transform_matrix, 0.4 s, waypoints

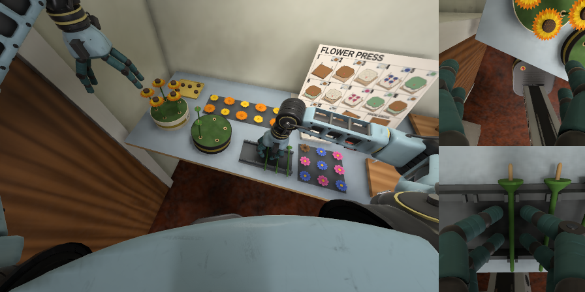R 367 -244 26, 0 0 -100, -42 -91 0, 18, tips 19 -17 131, 19 17 132, -19 17 131, -19 -17 131. L 530 232 280, 0 0 -100, 0 -100 0, 112, tips 19 66 131, 19 -66 131, -19 -66 131, -19 66 131. Base. Camera 120 -10 550, 50 -7 -86, -14 -99 0
right matrix: 0.905 -0.424 -0.003 0.367 -0.424 -0.905 -0.002 -0.244 -0.001 0.003 -1.000 0.026; gripper: 0.018; thumb: 0.019 -0.017 0.131; index: 0.019 0.017 0.132; middle: -0.019 0.017 0.131; ring: -0.019 -0.017 0.131
left matrix: 1.000 0.000 -0.002 0.530 0.000 -1.000 0.000 0.232 -0.002 0.000 -1.000 0.280; gripper: 0.112; thumb: 0.019 0.066 0.131; index: 0.019 -0.066 0.131; middle: -0.019 -0.066 0.131; ring: -0.019 0.066 0.131
base: 0.000 0.000 0.000

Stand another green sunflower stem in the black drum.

right matrix: 0.905 -0.424 -0.002 0.367 -0.425 -0.905 -0.003 -0.244 -0.001 0.003 -1.000 0.027; gripper: 0.002; thumb: 0.019 -0.008 0.131; index: 0.019 0.009 0.131; middle: -0.019 0.011 0.132; ring: -0.019 -0.011 0.132
